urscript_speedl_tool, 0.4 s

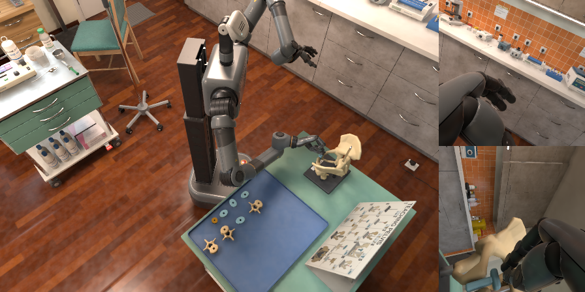R 469 1261 826, 71 40 -58, 68 -61 40, 0, tips 15 41 123, 24 49 124, 6 44 73, -13 40 65. L 449 1034 1244, 85 51 -15, -17 0 -99, 72, tips 17 -2 123, 28 -91 124, 6 -90 125, -17 -91 121. Base. Camera 1389, -3 82 57, 100 3 0

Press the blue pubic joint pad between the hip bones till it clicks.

speedl(in_tool([0.015, -0.014, 0.009, 0.00, 0.00, 0.00]), a=5) # right
rq_move(255) # right
set_thumb([-0.004, -0.023, 0.009]) # right
set_index([0.002, 0.026, 0.010]) # right
set_middle([0.000, 0.000, -0.007]) # right
set_ring([0.000, 0.003, -0.004]) # right
speedl(in_tool([0.000, 0.000, 0.000, 0.00, 0.00, 0.00]), a=5) # left
rq_move(64) # left
set_thumb([0.000, 0.000, 0.000]) # left
set_index([0.000, 0.000, 0.000]) # left
set_middle([0.000, 0.000, 0.000]) # left
set_ring([0.000, 0.000, 0.000]) # left
set_base([0.000, 0.000, 0.000])
